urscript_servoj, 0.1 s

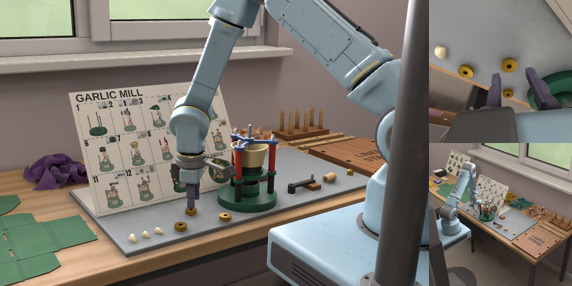R joints -18 46 13 116 -33 24 -2, 463 210 812, 0 0 -100, 75 -67 0, 40. Torso joints 532. Base. Camera -412 693 1252, 81 -50 -29, -52 -85 1
servoj([-0.3117, 0.8112, 0.2240, 2.0243, -0.5829, 0.4181, -0.0285])
rq_move(114)
set_torso([0.532])
set_base([0.000, 0.000, 0.0000])

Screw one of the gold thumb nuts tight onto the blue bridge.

servoj([-0.3244, 0.8469, 0.2089, 2.0049, -0.5848, 0.3967, -0.0169])
set_base([0.000, 0.000, 0.0001])
